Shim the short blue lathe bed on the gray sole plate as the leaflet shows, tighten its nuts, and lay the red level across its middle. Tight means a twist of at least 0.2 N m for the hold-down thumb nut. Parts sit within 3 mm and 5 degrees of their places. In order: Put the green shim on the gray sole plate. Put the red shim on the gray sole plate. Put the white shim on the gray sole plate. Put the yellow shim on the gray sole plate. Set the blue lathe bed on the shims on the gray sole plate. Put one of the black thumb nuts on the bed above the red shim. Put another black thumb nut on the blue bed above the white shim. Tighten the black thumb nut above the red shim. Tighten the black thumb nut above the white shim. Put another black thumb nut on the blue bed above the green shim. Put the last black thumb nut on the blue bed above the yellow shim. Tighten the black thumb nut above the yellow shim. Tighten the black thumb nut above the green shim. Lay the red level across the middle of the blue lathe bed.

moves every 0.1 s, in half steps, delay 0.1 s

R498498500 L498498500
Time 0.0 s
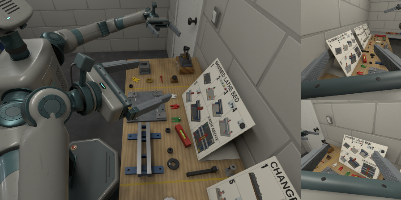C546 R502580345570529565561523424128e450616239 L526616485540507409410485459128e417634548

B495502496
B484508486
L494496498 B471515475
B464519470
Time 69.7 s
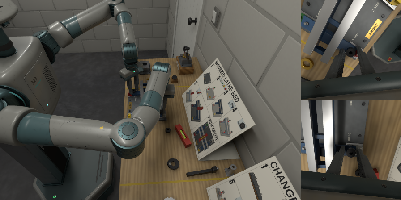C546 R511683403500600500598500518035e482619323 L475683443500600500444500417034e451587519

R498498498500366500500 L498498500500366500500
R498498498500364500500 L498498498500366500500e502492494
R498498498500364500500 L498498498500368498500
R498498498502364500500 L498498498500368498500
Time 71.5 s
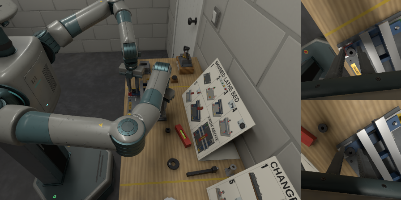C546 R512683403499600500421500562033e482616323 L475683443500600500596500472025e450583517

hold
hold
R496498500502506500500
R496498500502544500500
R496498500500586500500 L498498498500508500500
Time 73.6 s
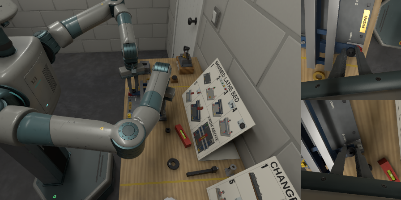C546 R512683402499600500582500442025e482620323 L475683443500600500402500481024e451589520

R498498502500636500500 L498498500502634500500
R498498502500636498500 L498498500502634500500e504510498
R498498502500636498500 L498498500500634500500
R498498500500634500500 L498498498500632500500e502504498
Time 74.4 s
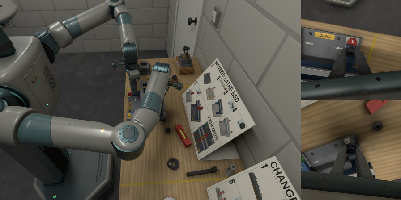C546 R512683402500600500440500420025e481623323 L475683443500600500482500598024e451591520

R498498500500634500500 L498498498500632500500
R498498500500628500500 L498498498502632500500
R498498500500592502500 L498498498500634500500e502508500
L498498498500626500500
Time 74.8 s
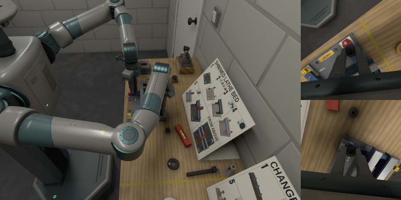C546 R512683402500600500401500485025e481625323 L475683443500600500557500582024e451592520

L498498498500590500500
R496498500500502500500
hold
hold
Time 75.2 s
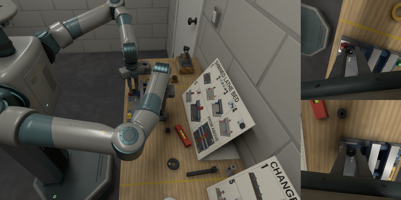C546 R512683402500600500400500498025e481625323 L475683443500600500589500546024e451592520

hold
R496498500500500500514 L498498498500500500514
R496498500500500500509 L498498498500502500509
hold
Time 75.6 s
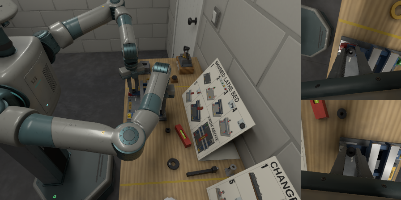C546 R511683403500600500400500498037e481625324 L475683443500600500589500545038e451592520

hold
R500498498 L498498498500492500500
L498498498500456500500
R498498498500492500500 L498498498500414498500e502496496
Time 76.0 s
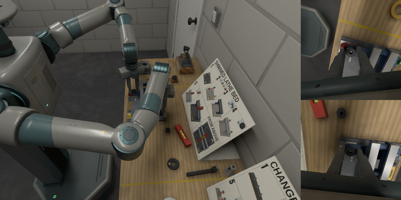C546 R511683403500600500400500498034e481625324 L475683443500600500588500547033e451592520

R498498498500454500500 L498498500500382498500
R498498498500412500500 L498498500500370500500e502492494
R498496498500380500500 L498498500500368500500
R498496498502368500500 L498498498500366500500
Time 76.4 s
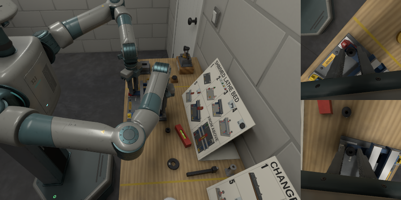C546 R511683403500600500405500468034e481624324 L475683443500600500541500591033e451591520

R498498498502366500500 L498498498500366500500e502496496
R498500498502366500500 L498498498500366500500
R498498498500366500500 L500498498500368500500
R498498498500366500500 L498498498500368498500e502494496
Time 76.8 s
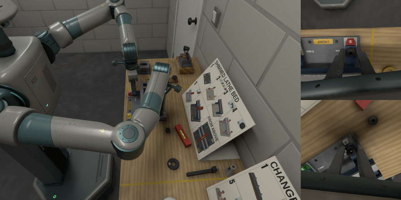C546 R511683403499600500456500410034e481622323 L475683443500600501463500593033e451590520

R498496500500364500500 L498498498500368498500
R498498500502364500500 L498498498500368498500
R498498498502364500500 L498498498498368500500e500494498
R498498498502366500500 L498500498498368500500
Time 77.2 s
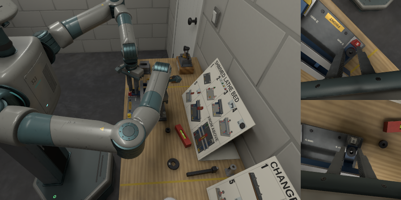C546 R511683403499600500535500406034e482620323 L475683443500600501408500540033e451589519

R498498498502366500500 L498498500500366500500
R498498500502366500500 L498498498500366500500
R498498498500366500500 L498498498500366500500e502494496
R498498498500366498500 L498498498500368498500
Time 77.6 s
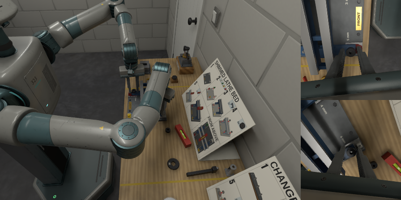C546 R511683403499600500591501459034e482619323 L475683443500600500407500463033e451588519

R498498498500364498500 L498498498500368498500
R498498498502364500500 L498498500500368498500e502494494
R500498498502364500500 L498498500500368500500
R500498498500366500500 L498498500500368500500
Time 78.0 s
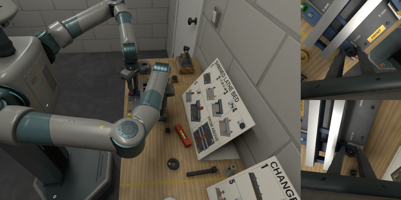C546 R511683403500600500593500537034e482618323 L475683443500600500460500408033e451586519

R498498498500366500500 L498498498500368500500e504494492
R496498500500366500500 L498498498500366500500
R496498500500366500500 L498498498500366500500
R498498498500366500500 L498498498500366498500e502492494
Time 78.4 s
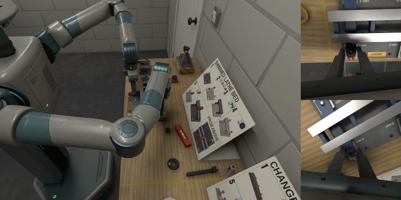C546 R511683403500600500538500592034e482617323 L475683443500600500537500407033e451585518

R498498498500364500500 L498498498500368498500
R498498498500364500500 L498498498500376498500
R498498498500364500500 L498498498500412500500e502494496
R498498498500374500500 L498498500500452500500
